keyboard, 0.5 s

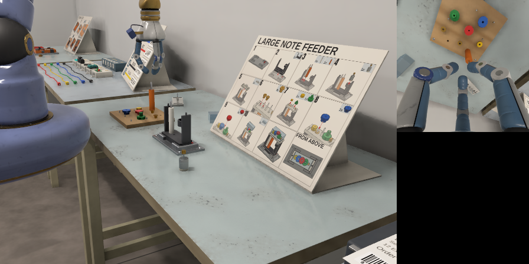R -145 189 1195, 0 100 0, -46 0 89, 18, tips 0 -17 146, 15 8 147, -15 8 147. Base. Camera 340, 0 32 95, 100 -1 0

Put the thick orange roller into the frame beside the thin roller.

> a4 f6 w15 x1
